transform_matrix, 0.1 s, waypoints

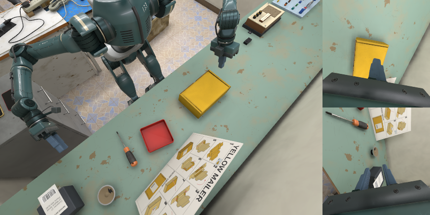R 353 -582 961, 89 1 -46, 46 1 89, 36. L 522 193 994, 27 0 -96, 96 0 27, 0. Base. Camera 693 -333 1576, -31 25 -92, 66 75 -2
right matrix: -0.014 0.456 0.890 0.353 1.000 0.013 0.009 -0.582 -0.008 0.890 -0.456 0.961; gripper: 0.036
left matrix: -0.002 0.962 0.274 0.522 1.000 0.003 -0.005 0.193 -0.005 0.274 -0.962 0.994; gripper: 0.000
base: 0.000 0.000 0.000

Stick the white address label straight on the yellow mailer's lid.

right matrix: -0.015 0.453 0.892 0.339 1.000 0.017 0.008 -0.631 -0.011 0.891 -0.453 0.958
left matrix: 0.003 0.965 0.263 0.522 1.000 -0.001 -0.007 0.193 -0.006 0.263 -0.965 0.994
